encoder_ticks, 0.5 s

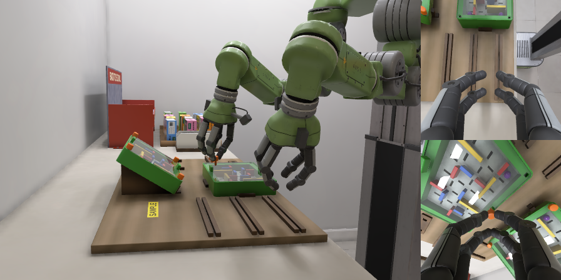R joints -40 25 40 48 106 144 113, 536 94 106, 17 -20 -96, 73 68 -1, 8, tips 18 -11 147, 18 13 147, -18 5 145, -18 -5 146. L joints 38 -6 92 14 85 -152 32, 445 377 108, 0 -42 -91, -100 0 -1, 16, tips 18 16 146, 18 -16 146, -18 -16 146, -18 15 147. Torso joints 755. Base. Camera 683 1002 277, -15 -98 -15, -99 15 2
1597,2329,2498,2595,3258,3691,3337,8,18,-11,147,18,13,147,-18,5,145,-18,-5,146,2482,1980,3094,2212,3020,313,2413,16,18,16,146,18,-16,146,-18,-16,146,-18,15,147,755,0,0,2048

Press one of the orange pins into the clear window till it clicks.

1537,2525,2305,2527,3391,3524,3412,0,18,7,138,18,-14,133,-18,-16,133,-18,16,133,2481,1978,3097,2211,3021,313,2414,15,18,16,146,18,-16,146,-18,-16,146,-18,15,146,755,0,0,2048
